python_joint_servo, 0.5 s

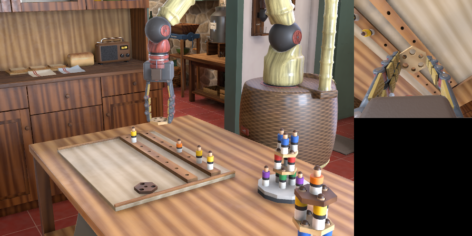R joints -18 21 31 82 -1 46 -45, 617 192 161, 1 -1 -100, 89 -45 1, 57. Torso joints 268. Base. Camera 981 1478 537, -30 -91 -28, -95 32 -2
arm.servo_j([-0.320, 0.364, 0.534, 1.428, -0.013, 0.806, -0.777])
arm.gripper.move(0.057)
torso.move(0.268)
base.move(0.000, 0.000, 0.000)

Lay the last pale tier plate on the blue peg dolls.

arm.servo_j([-0.525, 0.274, 0.540, 1.505, 0.000, 0.816, -0.465])
arm.gripper.move(0.048)
